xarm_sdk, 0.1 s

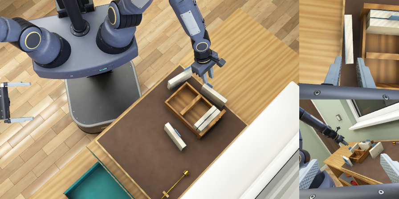R 350 -205 355, 15 99 -7, 90 -16 -40, 110. L 343 488 160, 35 19 -91, 49 -87 0, 26. Base. Camera 793 122 1369, -32 8 -94, 24 97 0
right.set_servo_cartesian([349.8, -205.3, 354.6, -100.0, -66.3, 0.6])
right.set_gripper_position(850)
left.set_servo_cartesian([343.0, 487.8, 159.8, 179.8, -23.8, 29.3])
left.set_gripper_position(198)
base.move(0.0, 0.0, 0.0)

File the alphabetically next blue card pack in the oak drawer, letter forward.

right.set_servo_cartesian([350.3, -205.3, 354.5, -100.0, -66.3, 0.6])
left.set_servo_cartesian([340.7, 491.5, 140.4, 180.3, -22.0, 35.1])
